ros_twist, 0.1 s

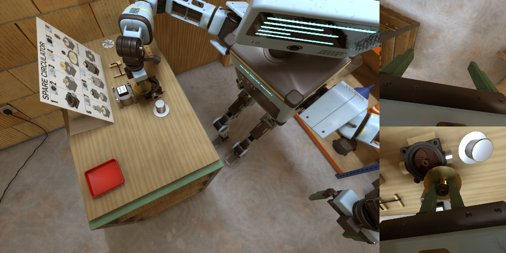R 491 -315 132, -1 0 -100, 17 99 0, 23. L 307 463 232, 0 0 -100, 0 100 0, 110. Base. Camera 646 215 838, -26 -32 -91, -81 59 3

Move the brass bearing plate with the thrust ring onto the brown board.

right_twist: {linear: {x: 0.180, y: 0.116, z: 0.019}, angular: {x: 0.00, y: 0.00, z: 0.00}}
right_gripper: {position: 0.000}
left_twist: {linear: {x: 0.000, y: 0.000, z: 0.000}, angular: {x: 0.00, y: 0.00, z: 0.00}}
left_gripper: {position: 0.110}
cmd_vel: {linear: {x: 0.000, y: 0.000}, angular: {z: 0.00}}
